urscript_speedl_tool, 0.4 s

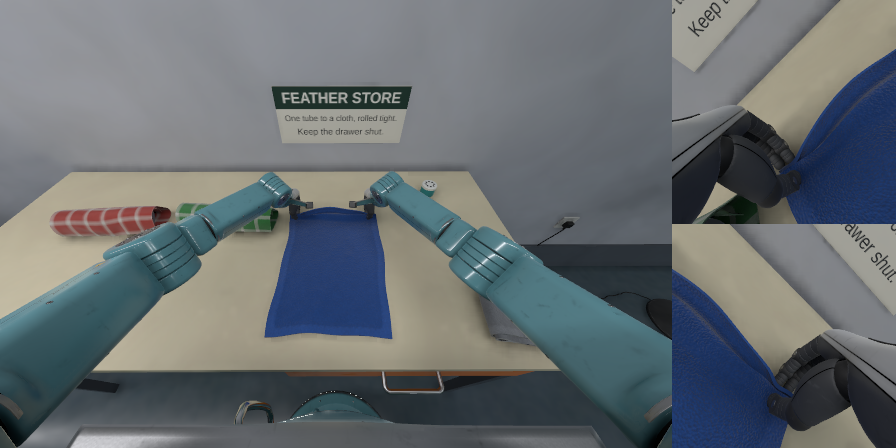R 112 559 532, -1 100 -2, -1 2 100, 11, tips 16 38 121, 21 63 124, 4 66 124. L -139 559 532, 0 100 -1, 0 -1 -100, 12, tips 16 -37 121, 21 -63 124, 4 -66 124. Base. Head 0 49. Camera 1372, 0 75 66, 100 0 0

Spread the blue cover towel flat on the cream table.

speedl(in_tool([-0.002, -0.010, -0.002, 0.00, 0.00, 0.00]), a=5) # right
rq_move(183) # right
set_thumb([-0.001, -0.011, 0.001]) # right
set_index([0.001, 0.004, 0.001]) # right
set_middle([0.000, 0.000, 0.000]) # right
speedl(in_tool([0.002, 0.009, 0.000, 0.00, 0.00, 0.00]), a=5) # left
rq_move(185) # left
set_thumb([-0.001, 0.007, 0.002]) # left
set_index([0.001, -0.003, 0.000]) # left
set_middle([0.000, 0.000, 0.000]) # left
set_base([0.000, 0.000, 0.000])
set_head([0.00, 0.00])
